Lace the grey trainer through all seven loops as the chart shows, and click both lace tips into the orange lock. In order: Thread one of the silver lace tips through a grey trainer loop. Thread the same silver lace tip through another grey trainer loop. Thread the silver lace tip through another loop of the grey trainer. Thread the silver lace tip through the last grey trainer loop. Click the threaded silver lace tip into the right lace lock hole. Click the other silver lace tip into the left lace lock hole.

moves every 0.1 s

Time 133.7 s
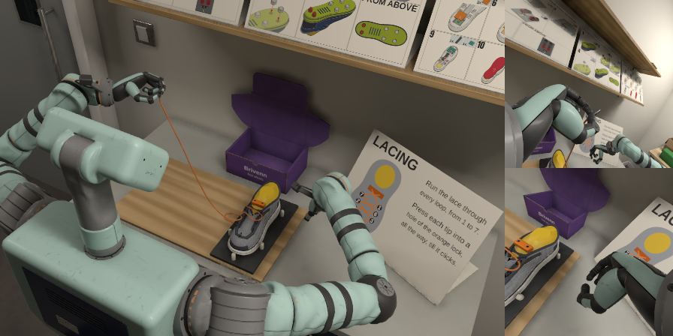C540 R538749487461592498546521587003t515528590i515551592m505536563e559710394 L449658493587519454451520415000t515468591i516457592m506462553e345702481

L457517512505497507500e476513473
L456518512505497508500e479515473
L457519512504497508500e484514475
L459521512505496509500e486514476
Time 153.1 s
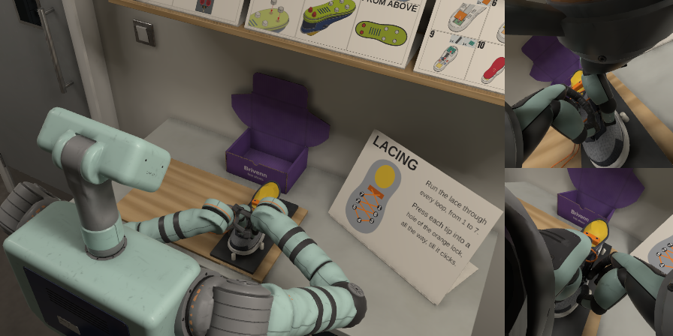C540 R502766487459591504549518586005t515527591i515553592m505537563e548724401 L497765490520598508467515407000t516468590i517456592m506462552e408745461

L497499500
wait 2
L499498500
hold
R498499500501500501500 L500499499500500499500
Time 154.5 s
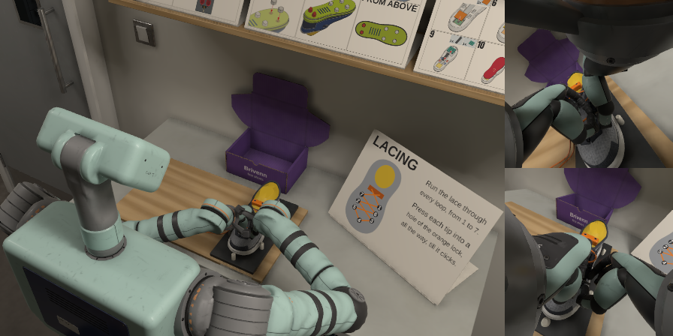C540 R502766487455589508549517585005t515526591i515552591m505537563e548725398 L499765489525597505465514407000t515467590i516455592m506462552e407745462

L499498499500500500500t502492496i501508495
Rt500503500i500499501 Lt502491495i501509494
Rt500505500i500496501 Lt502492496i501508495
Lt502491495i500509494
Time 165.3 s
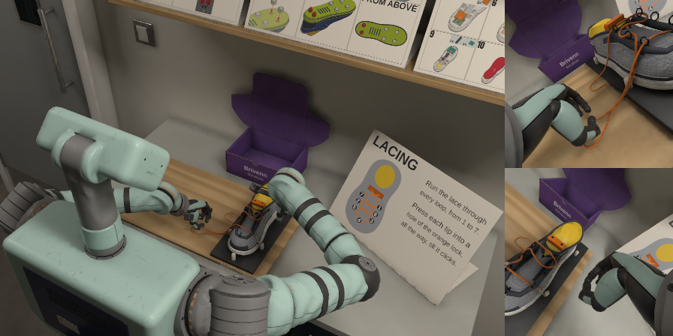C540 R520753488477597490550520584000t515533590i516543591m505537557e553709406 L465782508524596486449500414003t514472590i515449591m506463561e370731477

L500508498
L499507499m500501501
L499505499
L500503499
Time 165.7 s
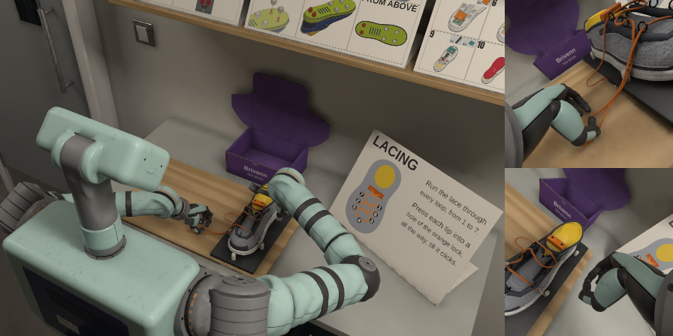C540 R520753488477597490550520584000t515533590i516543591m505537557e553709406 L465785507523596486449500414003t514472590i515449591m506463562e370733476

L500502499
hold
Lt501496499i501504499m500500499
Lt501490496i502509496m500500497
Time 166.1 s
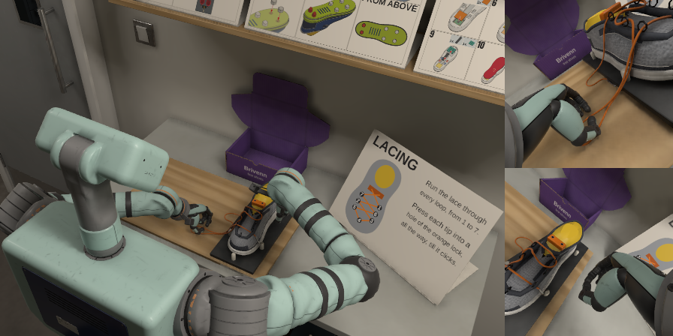C540 R520753488477597490550520584000t515533590i516543591m505537557e553709406 L465785507524596486449500414003t515472589i515449591m506464562e371733476

Lt502485492i503514492
Lt501486493i502512493m500500497
Li502509496m500500497
Lt501489495
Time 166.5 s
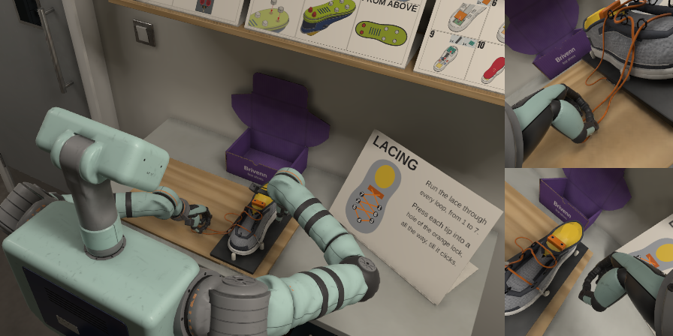C540 R520753488477597490550520584000t515533590i516543591m505537557e553709406 L465786507523596486449500414000t515465587i516457588m506463558e371733476

L500496499t502488494i502509495m500500497
L499489499i502510495
L498483499m500500497
L498480498t502488493i502511494
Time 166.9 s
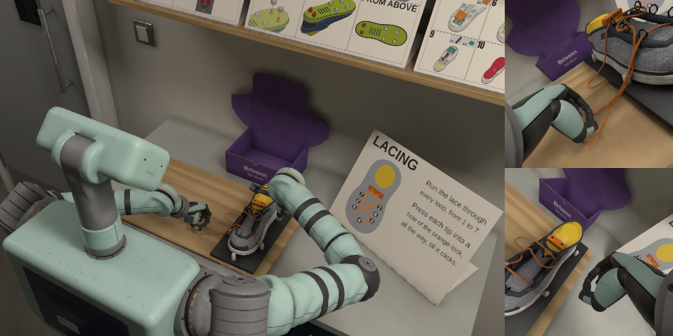C540 R520753488477597490550520584000t515533590i516543591m505537557e553709406 L464783507523596486449500414000t515465589i516457589m506463556e370732477

L499479499t502486492i503512493m500499498
L499480500
L498484500i503512492m500499499
L499492499t502485490i503513491
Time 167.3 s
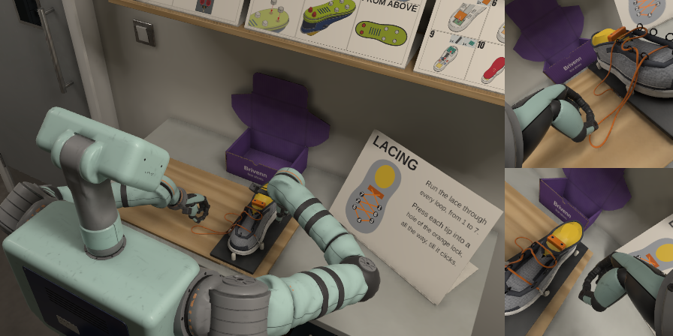C540 R520753488477597490550520584000t515533590i516543591m505537557e553709406 L464775507523596486449500414000t515464590i516457590m506462553e368729479

Lt502486491i503513492m500500499
L500499499t501490493i502509494m500500498
L500502500500499500500t501493494i501506495m500500499
L500506500500497499500t500501498i500498499m500501504
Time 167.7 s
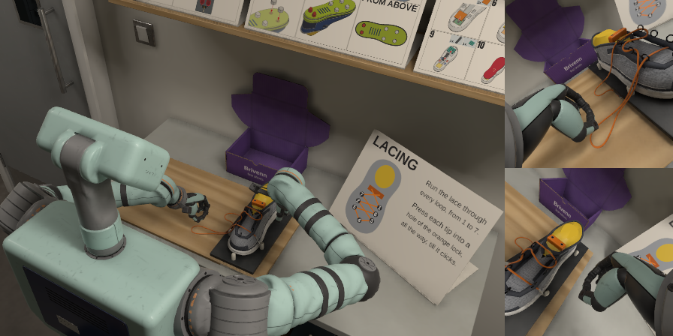C540 R520753488477597490550520584000t515533590i516543591m505537557e553709406 L464774508523596486450500414000t515464590i517457590m506462552e368729478

L501510499500496498500t500508500i499492501m500501506
L502513499499496498500t499510501i497489502m499501509
L502513500499496498500t500508502i499492502m499500507
L501511500500497499500t500503501i499497501
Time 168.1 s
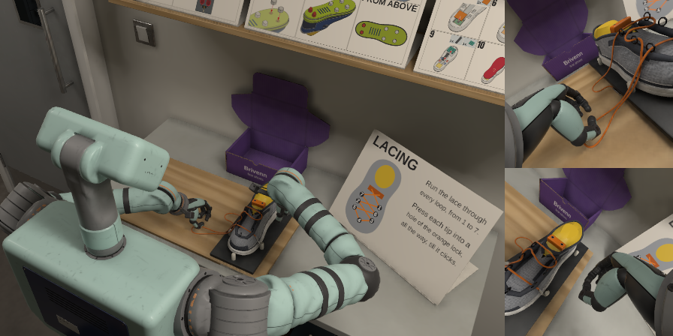C540 R520753488477597490550520584000t515533590i516543591m505537557e553709406 L465780508527595486455500411004t514473590i516448591m505464560e370733475

L501510499
L501509499i499501500
L500506499
L499504499t500499500
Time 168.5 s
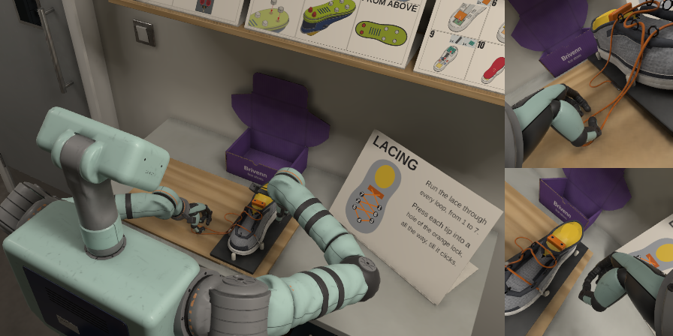C540 R520753488477597490550520584000t515533590i516543591m505537557e553709406 L465784508527595487456500410005t515473590i515448592m505463562e371735474

hold
L499500499500499500500t500501500
Lt500497499i500503499
L500500499500500500500t500493497i501508497m500500497
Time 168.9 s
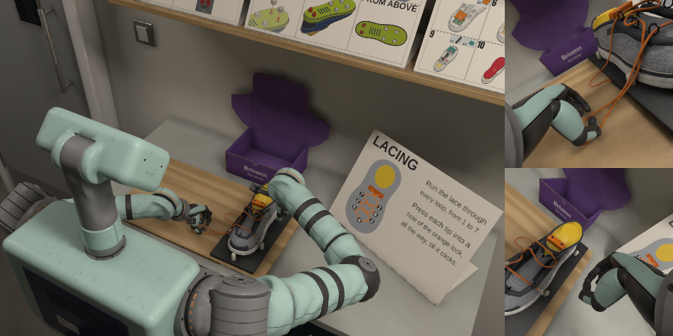C540 R520753488477597490550520584000t515533590i516543591m505537557e553709406 L465785508528595487457500410004t515473590i515448591m505463562e371735474

Lt501490496i502510495
hold
Lt500505503i499495503m500500502
Lt499508504
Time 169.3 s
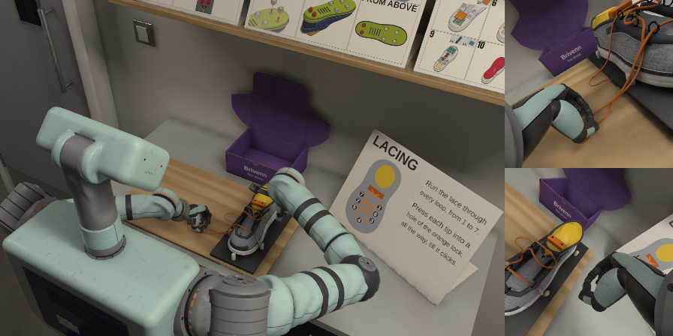C540 R520753488477597490550520584000t515533590i516543591m505537557e553709406 L465785508528595487457500410000t515466587i516456588m505463559e371735474

Lt499506504i499497503m500500503
Lt499497501i500503501
hold
Lt500495500i501505500
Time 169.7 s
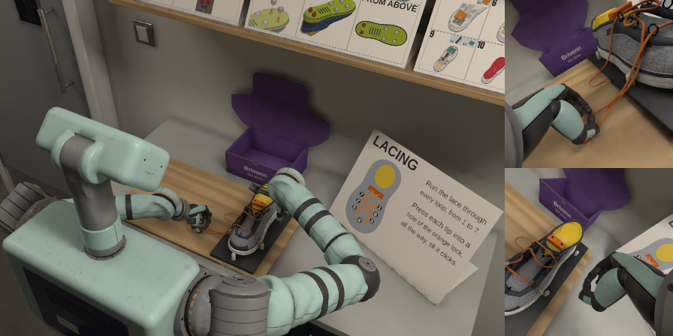C540 R520753488477597490550520584000t515533590i516543591m505537557e553709406 L465785508528595487456500410000t515469590i515453592m505464562e371735474

Li501505500
Lt500497500
Li500505499
Lt499496500
Lt499498500i500503499
Lt500496497i501505496m500500499
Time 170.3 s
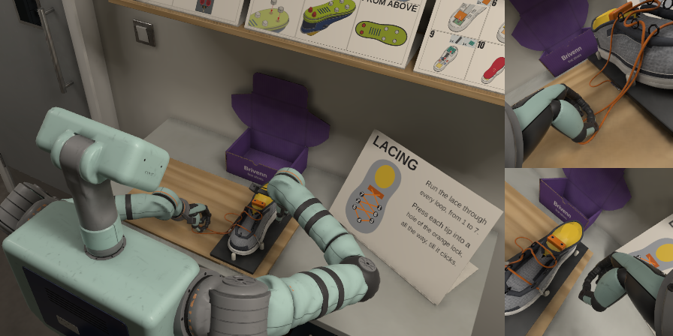C540 R520753488477597490550520584000t515533590i516543591m505537557e553709406 L465785508528595487457500410000t515466591i516456593m505464562e371735474

Lt501490493i502511492m500500498
Lt503485490i504515488m500500497
hold
Lm500500497
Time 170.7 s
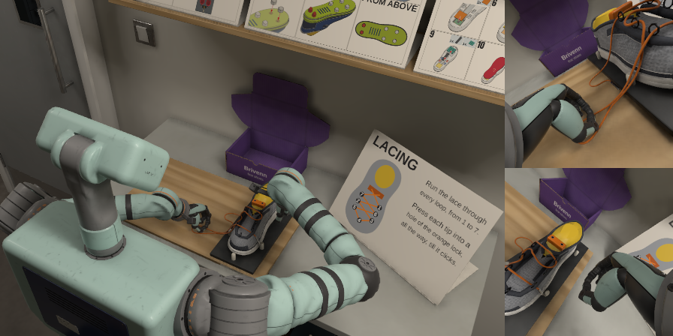C540 R520753488477597490550520584000t515533590i516543591m505537557e553709406 L465785508528595487457500410000t515466590i516457592m505464559e371735474

hold
Lm500500497
hold
Lm500500497
hold
Lm500500498
L499498499m500499498
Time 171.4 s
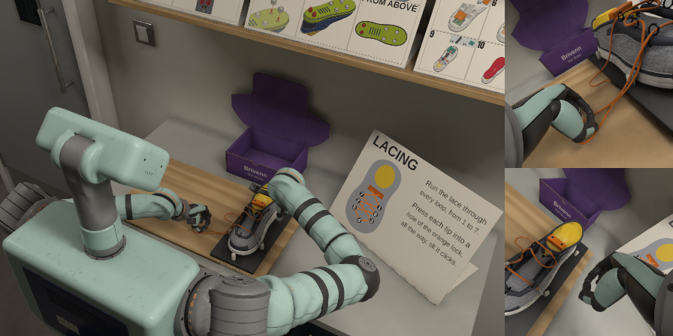C540 R520753488477597490550520584000t515533590i516543591m505537557e553709406 L465785508528595487456500410000t515466590i516457592m505463554e371735474

L499494499
L500491499t502485491
L500490499t501489494i502511493m500499499
L500490499t501493496i502508495
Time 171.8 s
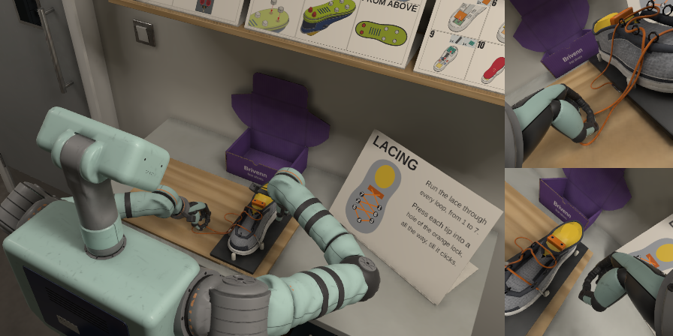C540 R520753488477597490550520584000t515533590i516543591m505537557e553709406 L465783508528595487457500410000t515466590i516457592m505462553e370734474

L500490499
L500492499
hold
hold
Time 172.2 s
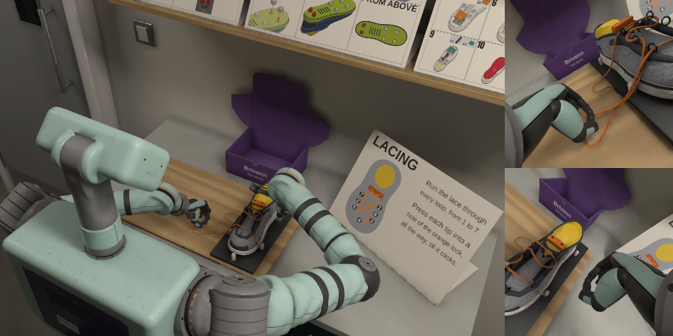C540 R520753488477597490550520584000t515533590i516543591m505537557e553709406 L465780508528595487457500410000t515466591i516457592m505462552e370734475

hold
hold
hold
hold
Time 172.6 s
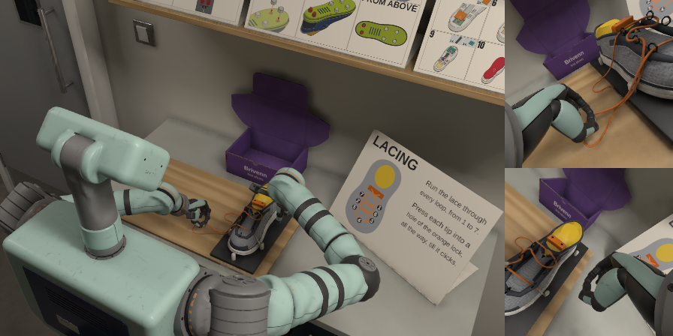C540 R520753488477597490550520584000t515533590i516543591m505537557e553709406 L465780508528595487457500410000t515466591i516457592m505462552e370734475

hold
hold
hold
hold
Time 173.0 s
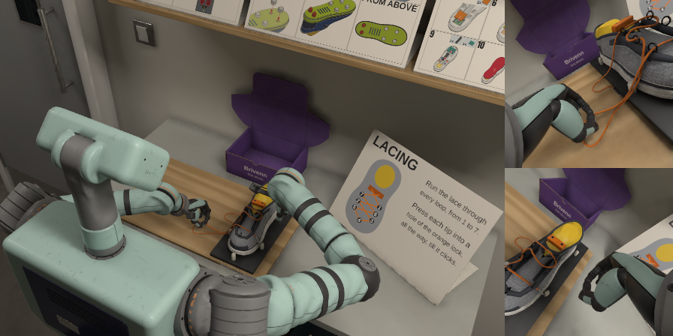C540 R520753488477597490550520584000t515533590i516543591m505537557e553709406 L465780508528595487457500410000t515466591i516457592m505462552e370734475

L498490500
L496481500
L494476500
L493476500
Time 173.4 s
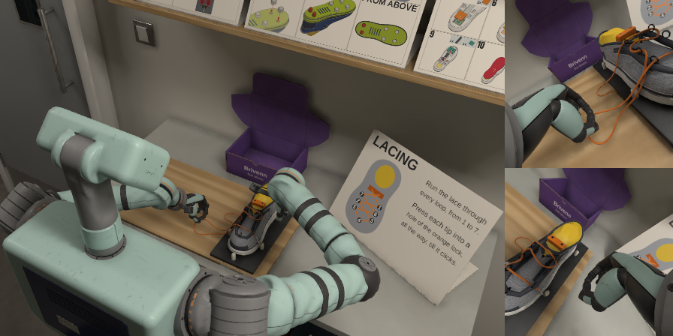C540 R520753488477597490550520584000t515533590i516543591m505537557e553709406 L463773508528595487457500410000t515466591i516457592m505462552e368731476

L494478501502501500500e493489507
L494481501505501500500e493490505
L493483501507501500500
L492485500508501500500
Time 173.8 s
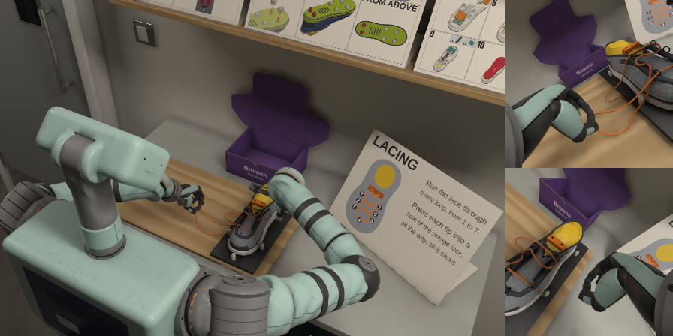C540 R520753488477597490550520584000t515533590i516543591m505537557e553709406 L460765509528596493456506411000t515466591i516457592m505462552e364727478

L493486500508501500500
L494488501506501500500
L494490502
L494490502
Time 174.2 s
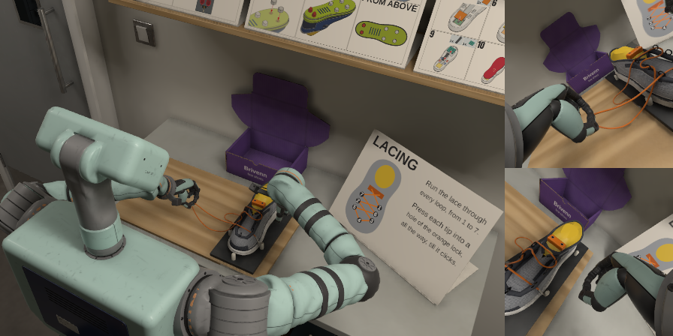C540 R520753488477597490550520584000t515533590i516543591m505537557e553709406 L458761510528596501454514412000t515466591i516457592m505462552e361726478

L494491502
L494492502
L495494501
L497496500
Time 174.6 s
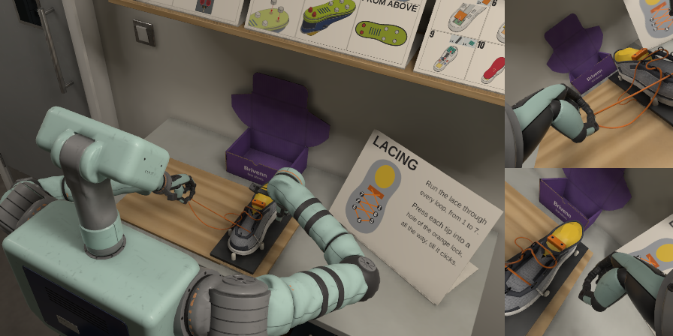C540 R520753488477597490550520584000t515533590i516543591m505537557e553709406 L455758511527596501454514412000t515466591i516457592m505462552e359723478

L499497500
hold
hold
hold
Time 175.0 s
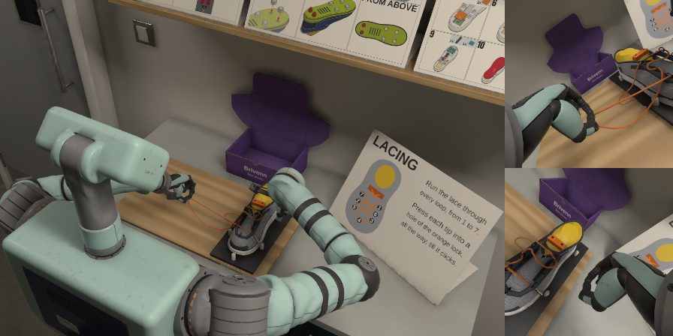C540 R520753488477597490550520584000t515533590i516543591m505537557e553709406 L455757512528596501454514412000t515466591i516457592m505462552e358723478

hold
hold
hold
hold
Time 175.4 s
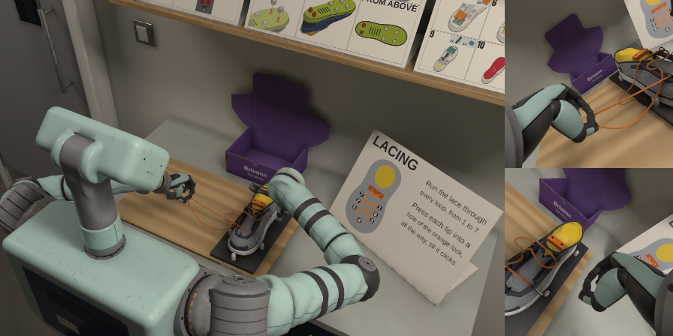C540 R520753488477597490550520584000t515533590i516543591m505537557e553709406 L455757512528596501454514412000t515466591i516457592m505462552e358723478

L498498500
L496497501
L495497501
L495498501t501492495
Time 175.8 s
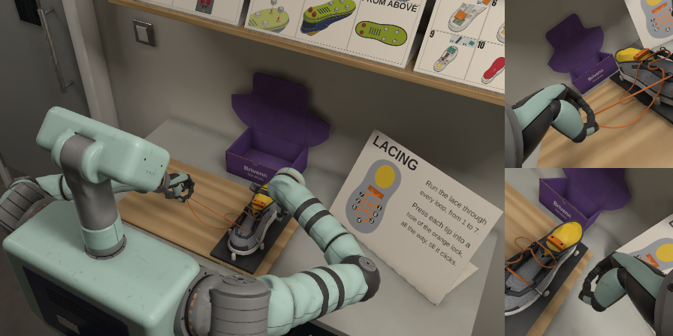C540 R520753488477597490550520584000t515533590i516543591m505537557e553709406 L454757512528596500454514412000t515466591i516457592m505462552e357722478

Lt501490494i502510493
Lt501489493i502511492
Lt502487492i503513491
Lt502486491i503514490
Lt502485490i503515488
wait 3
R499501499t500501500i500500499m500499501
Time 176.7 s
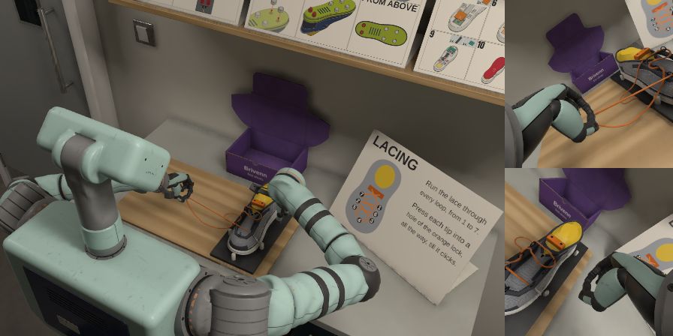C540 R520753488477597490550520584000t515533590i516543591m505537557e553709406 L453757512528596500454514412000t515466591i516457592m505462552e357722478

R500503499t500497500i500505500m500500502
R499505499t500494501i499509501m500501503
R498506499t500493501i499509501m500501503
R494508498503500503500t500495500m500499504
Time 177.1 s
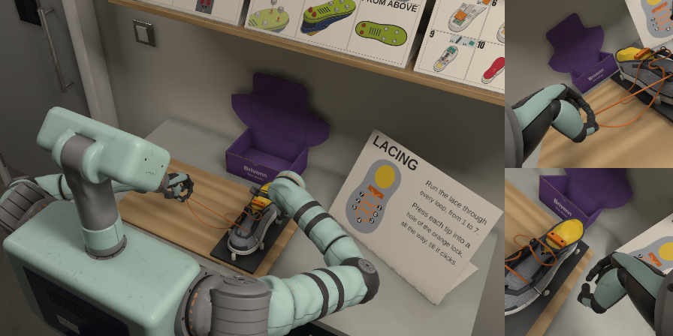C540 R520756488477597490549520584003t515528591i515550592m505538559e553711406 L453757512528596500454514412000t515466591i516457592m505462552e357722478

R490511496507500507500t500498500
R487514493511501511500
R484516491514501514500
R483517491516501515500
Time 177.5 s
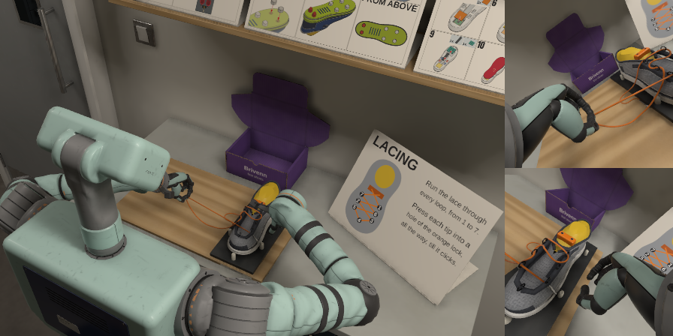C540 R514762486462593505547515587006t515526591i515553592m506536562e553720396 L453757512528596500454513412000t515466591i516457592m505462552e357722478

R484515492515501515500
R487511493512500512500
R491508495509500509500
hold
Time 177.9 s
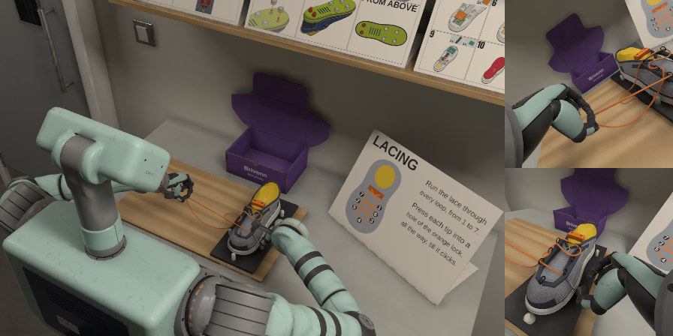C540 R509767484447583520546508588006t515526591i515553592m506536562e550729385 L453757512528596501454514412000t515466591i516457592m505462552e357722478

R498500499
R498499500501500500500
hold
R499498499
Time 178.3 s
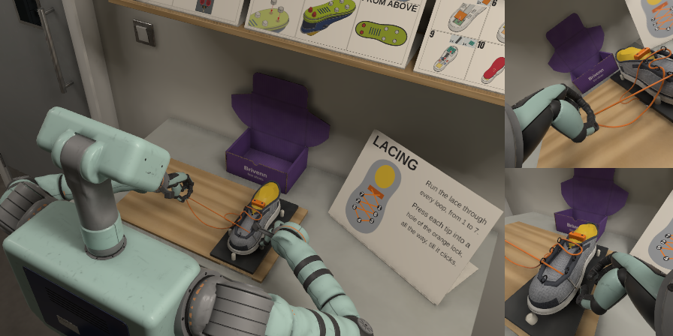C540 R508768484445581522546507589006t515526591i515553592m506536562e550730384 L453757512527596500454513412000t515466591i516457592m505462552e357722478

hold
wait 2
R495502501501501501500t500502499i500498499
R492505502502503501500t500505498i500496498m500500499
R491505502502503501500t500502499i500499499m499500500
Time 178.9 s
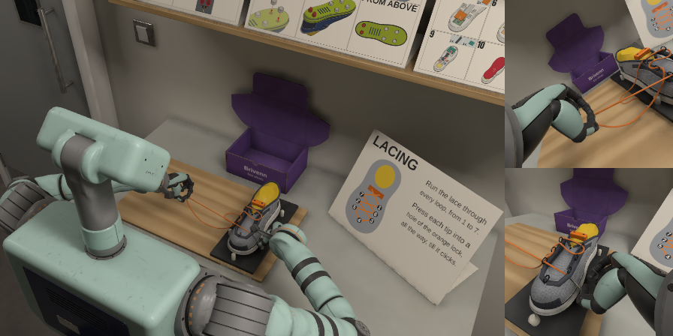C540 R507770484445580524548506588003t515528590i515551591m506536562e548732384 L454757512527596500454513412000t515466591i516457592m505462552e357722478

R491505502502502501500t500503499i500497499m500500499
R493506501t501505498i501496498m500500497
R494505501t501506498i501494498
R495503501t500497502i500502502m500500502
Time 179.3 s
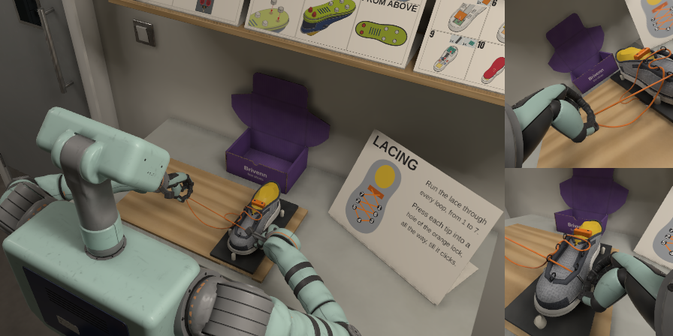C540 R504772485444579527549505587000t515533588i516547589m505536559e545735384 L453757512528596501454514412000t515466591i516457592m505462552e357722478

R497502501m500500502
R498500500i499504502
Rm500501501
hold
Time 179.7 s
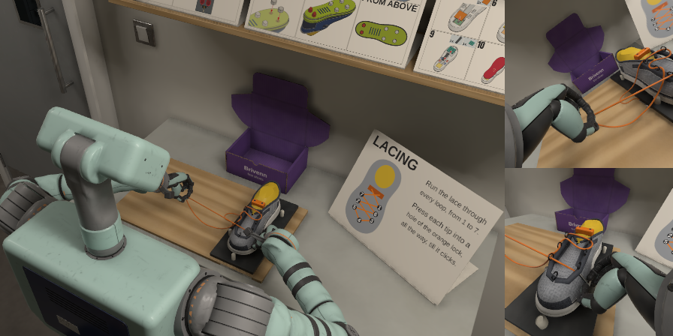C540 R503773486444579527549505587003t515528591i515551592m505537562e544736385 L453757512528596500454514412000t515466591i516457592m505462552e357722478

Rt499504500i500497500m500500501
Rt500506500i501495500
hold
Rt500504500i500495500
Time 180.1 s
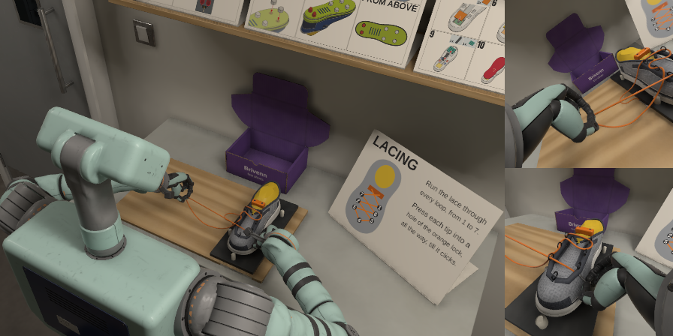C540 R503773486444579527549505587000t515533591i516546592m505536563e544736385 L453757512528596500454514412000t515466591i516457592m505462552e357722478

Rt500499499i500499499
Rt500502498i500497498m500500499
Rm500500498
Rt501503498i501497498m500500497
Rt501504498i501496498m500500497
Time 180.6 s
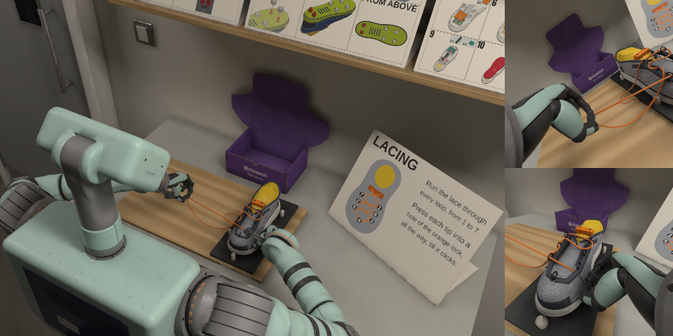C540 R503773486444579527549505587000t514533590i516545591m505536561e544736385 L454757512528596500454513412000t515466591i516457592m505462552e357722478

Rt501505498m500500497
Ri501495498m500500497
Rt501506497i501495497
Rt501507497i501494497m500500497
Rt501507496i501493496
hold
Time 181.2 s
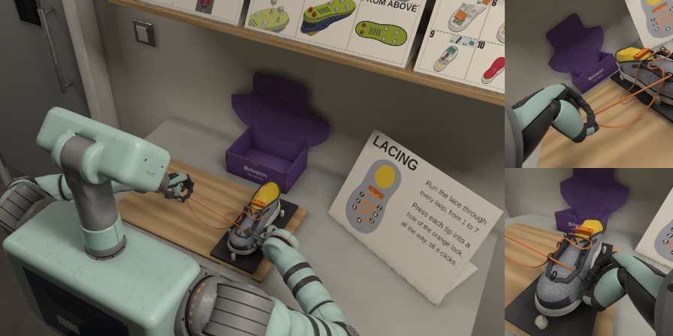C540 R503773486444579527549505587000t515533590i517545591m506537556e544736384 L454757512527596500454514412000t515466591i516457592m505462552e357722478

Rm500501498 L500499499
L504499497
L506500496
L506500496t502486491i503513490
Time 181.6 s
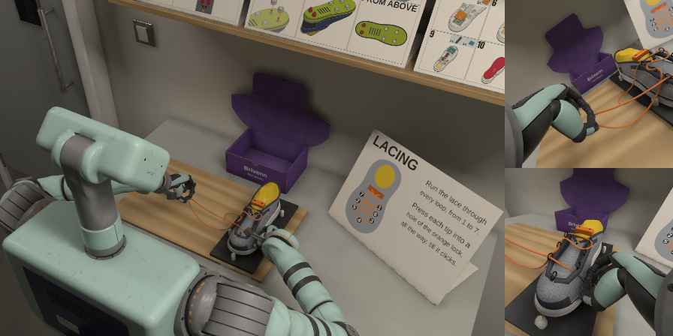C540 R503773486445579527549505587000t515533590i518545591m506537554e544736384 L455757512527596501454513412000t515466591i516457592m505462552e359723478

R499498499500500499500 L505500497t501491495i502509494
R500498498499499497500 L502499498t501492496i502508495
R502498498498498494500
R504499498498498492500
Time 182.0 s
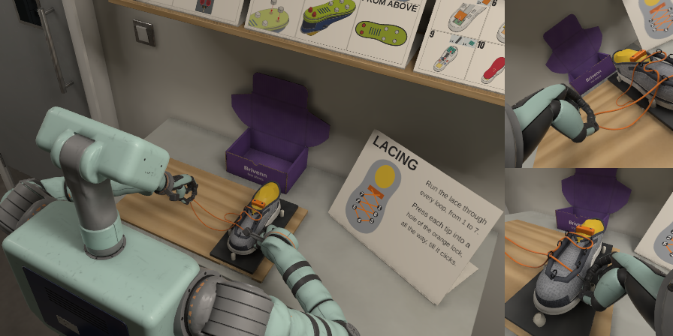C540 R503773485447581525548505587000t515533590i518545591m506538554e545735385 L457757511527596501454514412000t515466591i516457593m505462552e360724479

R504498500499497492500
R504496503499496492500
R505496505500496492500 L500498499501500500500
R505495507501496492500
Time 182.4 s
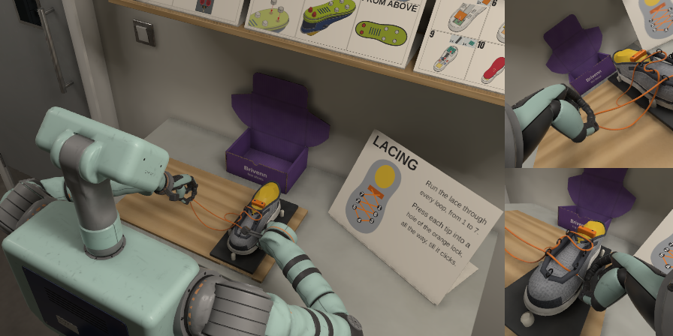C540 R506773486456587521544500590000t515533590i518545591m506538554e546733388 L457757511528596501454514412000t515466591i516457593m505462552e360724478

R505495507501496493500
R504495507501496495500
R503496506501496495500
R503496506501496495500
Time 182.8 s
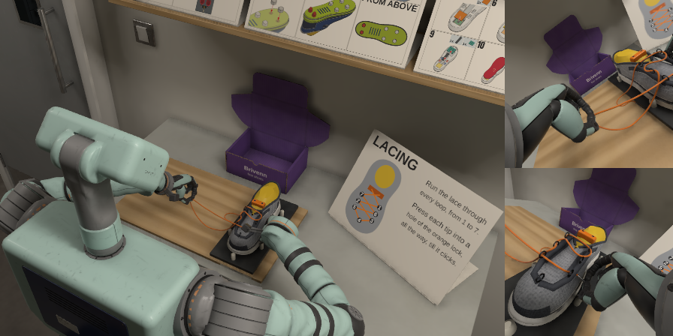C540 R508772490463591520538495592000t515533590i518545591m506538554e547730392 L457757511528596501454514412000t515466591i516457593m505462552e360724478

R502496505501497497500
R501497503501498498500
R501498501501499499500
hold
